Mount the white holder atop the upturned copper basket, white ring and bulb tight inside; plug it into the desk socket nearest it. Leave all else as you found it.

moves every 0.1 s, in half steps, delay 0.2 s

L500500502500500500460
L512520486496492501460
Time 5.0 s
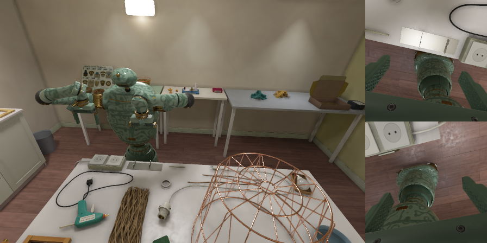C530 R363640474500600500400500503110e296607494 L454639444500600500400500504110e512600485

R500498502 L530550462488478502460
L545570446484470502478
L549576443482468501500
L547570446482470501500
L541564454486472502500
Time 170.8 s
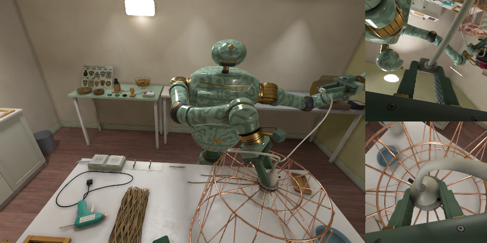C530 R572603342545581463436500423038e501585412 L670563444402519490511503401027e694602493

R497510508498498500500
R499506504
R500504502
R500502502
R498500502
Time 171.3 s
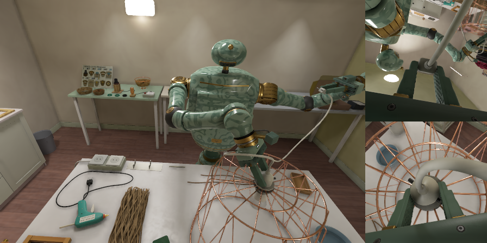C530 R571607344546581462437499422038e498588412 L670563444402519490511503401027e694602493

hold
hold
hold
R500496502
hold
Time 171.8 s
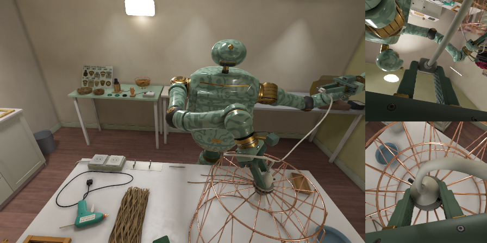C530 R571607344545581463437499422038e499588412 L670563444402519490511503401027e694602493

hold
R500496500498500498500
R500496500498510498500
R500496502498524498500
R499496504499532496500
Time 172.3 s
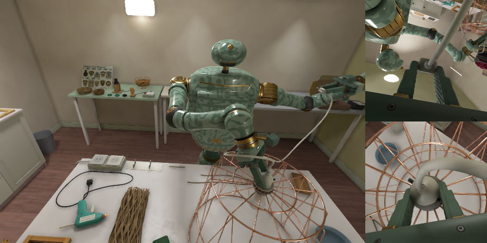C530 R571607344544581462435499424038e499588412 L670563444402519490511503401027e694602493

R500496502499534496500
R500496500499534496500
R502496500499534496500
R502496502499534496500
R502496502499534496500
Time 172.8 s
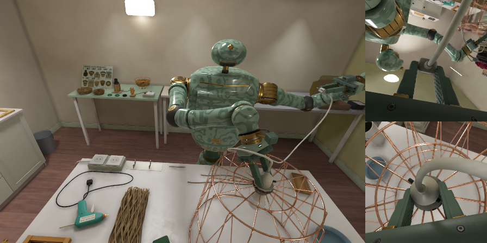C530 R571607344529581450414499448038e500586412 L670563444402519490511503401027e694602493

R502498502499534496500
R500498500501534496500
R502498500501534496500
R502498502501534496500
R500498502501534494500
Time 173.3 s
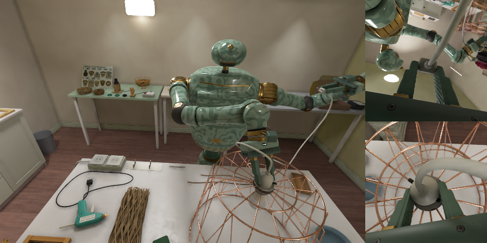C530 R571607344511581443402498479038e506583412 L670563444402519490511503401027e694602493

R500498500501534494500
R502500500501536494500
R502500502501536494500
R502500502501534494500
R502500500501534494500
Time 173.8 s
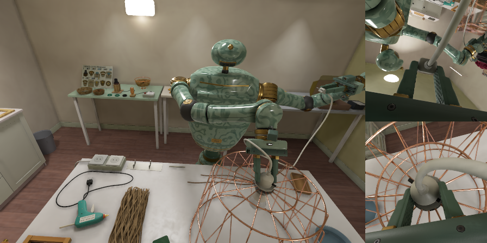C530 R571607344492581442401498512038e516579413 L670563444402519490511503401027e694602493

R502500500501524494500
R502502500499510494500
hold
hold
hold
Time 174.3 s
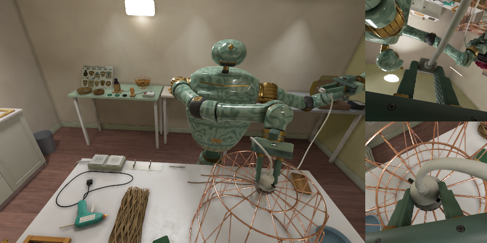C530 R572607344482581444404498528038e523577415 L670563444402519490511503401027e694602493

hold
hold
hold
hold
hold
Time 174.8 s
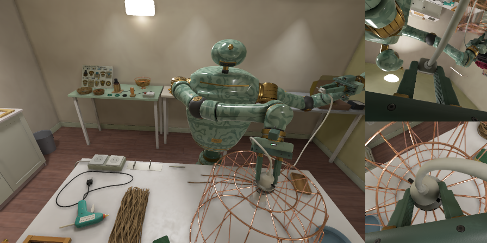C530 R571607344482581444404498528038e523577415 L670563444402519490511503401027e694602493

hold
hold
hold
hold
hold
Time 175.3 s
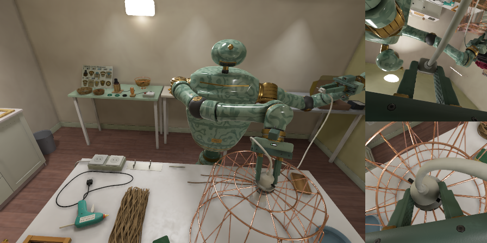C530 R571607344482581444404498528038e523577415 L670563444402519490511503401027e694602493

hold
hold
hold
hold
hold
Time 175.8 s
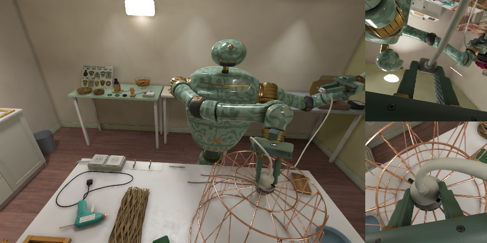C530 R571607344482581444404498529038e523577415 L670563444402519490511503401027e694602493

hold
hold
R500498500498500498500
hold
hold
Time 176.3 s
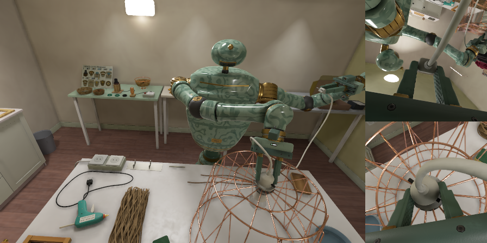C530 R572607344482581444404498529038e523577415 L670563444402519490511503401027e694602493

hold
R498500500500500500516
hold
hold
hold
R500498502
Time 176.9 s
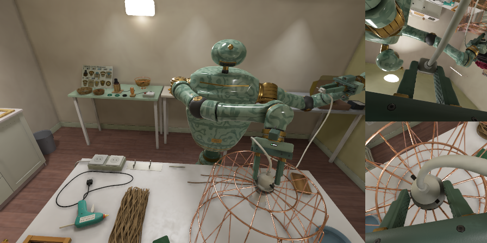C530 R571607344481581444404498529054e523577415 L670563444402519490511503401027e694602493

R502486510501500496500
R507472521
R508464528
R512462530498500498500
R520462531500500488500
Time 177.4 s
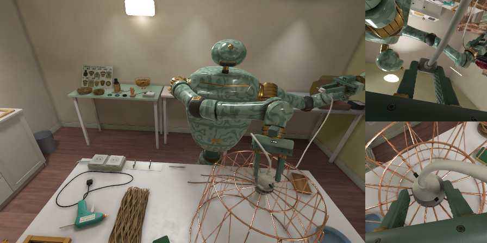C530 R572603347483581444404500529054e522575415 L670563444402519490511503401027e694602493

R527462532499500478500
R533462535500500472500
R539462536501500468500
R541460537499500467500
R537458538499500467500
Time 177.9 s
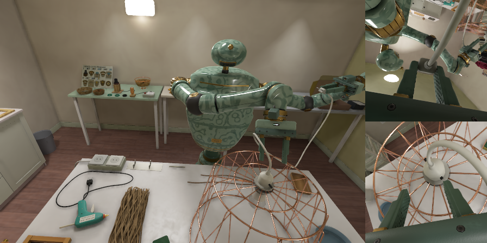C530 R580593355497582443406517529054e519572415 L670563444402519490511503401027e694602493

R528450541499500467500
R524440544499500465500
R518434543501498468500
R516434543501498470500
R510458528499500480500
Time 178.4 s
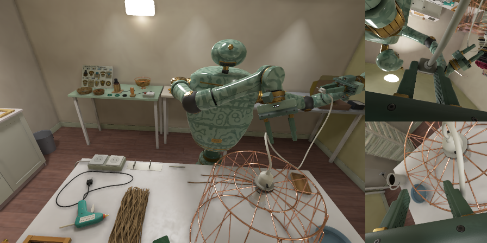C530 R589579366523578442416546528054e514570414 L670563444402519490511503401027e694602493

R502484510
hold
hold
R500500500
hold
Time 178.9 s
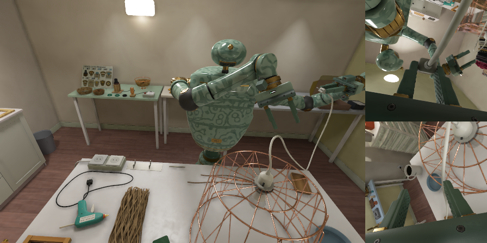C530 R591571370532574442422556528054e512568414 L670563444402519490511503401027e694602493

hold
hold
hold
hold
hold
